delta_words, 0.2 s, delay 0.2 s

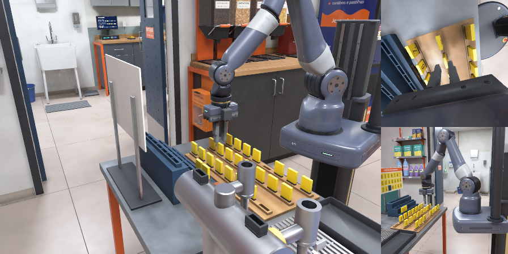R 96 398 946, 0 100 0, 88 0 48, 20. Base. Camera 1281, 0 35 94, 100 1 0

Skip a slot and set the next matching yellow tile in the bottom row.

R right 1 down 1 away 1 tipaway 0 B500500500
